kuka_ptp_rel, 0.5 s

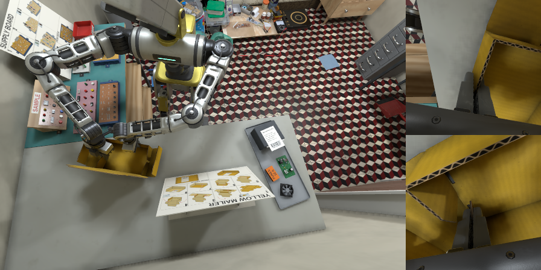R joints 102 50 -123 101 71 -57 71, 511 -272 39, 35 -8 -93, 20 98 -1, 3. L joints 81 -11 -93 62 84 -85 -14, 426 -128 41, -1 -1 -100, 100 4 -1, 3. Torso joints 406. Base. Camera 626 207 935, -32 -2 -95, -14 99 3

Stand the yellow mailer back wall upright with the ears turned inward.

R: PTP_REL {A1 -0.10, A2 -3.64, A3 2.18, A4 -9.12, A5 12.16, A6 -4.93, A7 -13.48}
R: GRIP(3.2)
L: GRIP(0.3)
